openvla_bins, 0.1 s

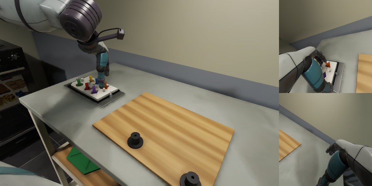R 384 70 157, -3 86 52, 60 -40 69, 119, tips 21 -14 152, 30 130 154, 6 130 155. L -147 -62 596, -3 86 51, 12 51 -85, 86, tips 21 -6 153, 33 -111 155, 9 -114 154. Camera 362, 3 -86 -51

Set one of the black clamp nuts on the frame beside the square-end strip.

128 128 128 128 128 128 255 128 128 128 128 128 128 128 128 128 137 136 115 128 128 128 144 128 125 128 128 131 128 128 131 128
